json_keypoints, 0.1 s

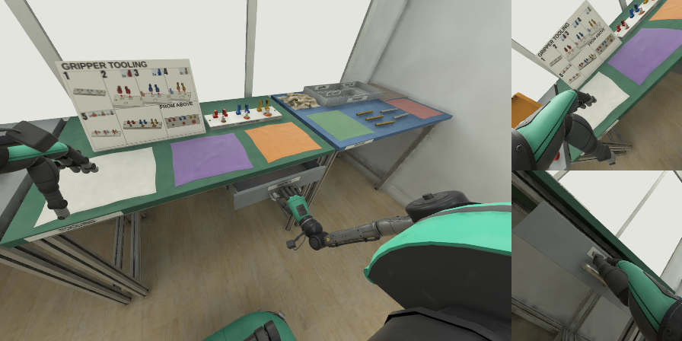R 484 -372 663, 80 -2 -60, 60 3 80, 0, tips 61 97 79, 23 75 101, 5 71 104, -13 74 101, -31 62 82. L 498 173 971, 0 0 -100, -98 20 0, 96, tips 15 12 123, 21 -105 124, 4 -106 125, -12 -107 121, -27 -101 104. Base. Head -26 35. Camera 150 -37 1262, 63 -36 -69, -43 -90 7
{"right": {"points": [388.0, -370.2, 734.0, 478.4, -372.3, 654.5, 490.3, -371.8, 670.6], "thumb": [60.6, 97.5, 79.1], "index": [23.1, 75.3, 100.7], "middle": [4.9, 71.4, 104.0], "ring": [-12.7, 74.4, 101.5], "little": [-30.8, 62.2, 82.0]}, "left": {"points": [498.3, 172.8, 1091.5, 441.7, 184.4, 971.4, 555.3, 161.1, 971.6], "thumb": [15.0, 12.3, 123.0], "index": [21.3, -105.3, 124.4], "middle": [4.1, -106.2, 125.4], "ring": [-12.4, -106.8, 121.4], "little": [-27.1, -101.3, 103.8]}, "base": [0.0, 0.0, 0.000], "head": [-0.452, 0.619]}

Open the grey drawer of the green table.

{"right": {"points": [386.2, -371.2, 727.9, 476.2, -370.8, 647.9, 488.2, -370.3, 663.8], "thumb": [55.6, 99.5, 78.1], "index": [22.1, 67.3, 96.7], "middle": [4.9, 64.5, 99.0], "ring": [-12.8, 67.9, 98.3], "little": [-30.8, 59.2, 80.0]}, "left": {"points": [499.4, 171.9, 1091.2, 442.7, 183.6, 971.2, 556.1, 160.3, 971.2], "thumb": [15.1, 12.0, 122.7], "index": [20.7, -105.4, 124.0], "middle": [4.3, -106.2, 125.4], "ring": [-12.1, -107.2, 121.7], "little": [-27.6, -103.7, 102.4]}, "base": [-0.1, 0.0, 0.000]}
